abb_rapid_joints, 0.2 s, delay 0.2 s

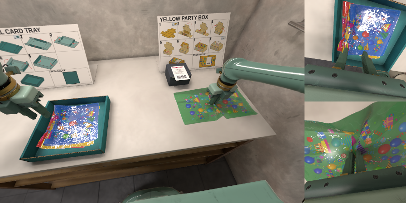R joints 86 61 -97 94 106 -85 55, 496 -370 793, -1 0 -100, 7 -100 0, 6. L joints 86 71 -76 114 123 -113 78, 443 352 921, 0 0 -100, -3 -100 0, 36. Torso joints 266. Base. Head -8 53. Camera 170 -10 1293, 60 -8 -80, -14 -99 0
T_ROB_R: MoveAbsJ [86.4,60.8,-96.8,93.6,106.2,-85.1,55.3], vmax, fine, tool0;
T_ROB_R: g_MoveTo 6.3;
T_ROB_L: MoveAbsJ [86.0,70.9,-75.7,114.5,123.0,-112.9,78.2], vmax, fine, tool0;
T_ROB_L: g_MoveTo 35.8;
Set_torso [266.3];
Set_base [0.0,0.0,0.0];
Set_head [-7.9,53.0];

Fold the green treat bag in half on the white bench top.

T_ROB_R: MoveAbsJ [86.2,60.7,-96.8,93.5,106.1,-85.0,55.3], vmax, fine, tool0;
T_ROB_R: g_MoveTo 1.4;
T_ROB_L: MoveAbsJ [86.0,70.8,-75.7,114.4,123.1,-113.0,78.3], vmax, fine, tool0;
Set_base [0.0,-0.2,0.0];
Set_head [-8.0,53.0];
